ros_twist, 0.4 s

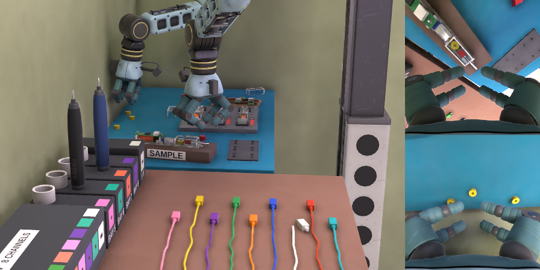R 541 -45 41, 15 -1 -99, 5 100 0, 23, tips 19 -20 109, 19 19 109, -19 20 109, -19 -19 109. L 292 279 74, 0 0 -100, -77 -64 0, 22, tips 19 19 109, 19 -19 109, -19 -19 109, -19 19 109. Base. Camera 160 1763 526, 9 -95 -30, -100 -9 0

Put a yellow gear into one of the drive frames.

right_twist: {linear: {x: 0.004, y: 0.000, z: -0.015}, angular: {x: 0.00, y: 0.00, z: 0.03}}
right_gripper: {position: 0.023}
right_thumb: {thumb_x: 0.000, thumb_y: 0.000, thumb_z: 0.000}
right_index: {index_x: 0.000, index_y: 0.000, index_z: 0.000}
right_middle: {middle_x: 0.000, middle_y: 0.000, middle_z: 0.000}
right_ring: {ring_x: 0.000, ring_y: 0.000, ring_z: 0.000}
left_twist: {linear: {x: 0.000, y: 0.000, z: 0.000}, angular: {x: 0.00, y: 0.00, z: 0.00}}
left_gripper: {position: 0.022}
left_thumb: {thumb_x: 0.000, thumb_y: 0.000, thumb_z: 0.000}
left_index: {index_x: 0.000, index_y: 0.000, index_z: 0.000}
left_middle: {middle_x: 0.000, middle_y: 0.000, middle_z: 0.000}
left_ring: {ring_x: 0.000, ring_y: 0.000, ring_z: 0.000}
cmd_vel: {linear: {x: 0.000, y: 0.000}, angular: {z: 0.000}}
